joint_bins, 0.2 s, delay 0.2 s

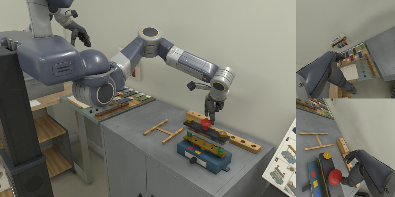R joints -8 108 111 84 -76 -87 -117, 521 -338 1076, 0 0 -100, 75 66 0, 51, tips 8 16 124, 24 82 126, 7 81 125, -10 40 66, -22 39 59. L joints 87 99 -31 117 99 -113 48, 323 330 1303, 0 -1 -100, -97 -26 0, 96, tips 15 12 123, 21 -106 124, 4 -106 125, -13 -107 122, -28 -104 102. Torso joints 666. Base. Camera -254 -840 1555, 60 69 -40, 75 -67 -2

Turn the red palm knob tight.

128 128 128 129 128 127 127 155 131 127 129 128 128 128 128 128 128 128 128 128 128 128 128 128 128 128 128 128 128 128 255 128 128 128 128 128 128 128 128 128 128 128 128 128 128 128 128 128 128 128
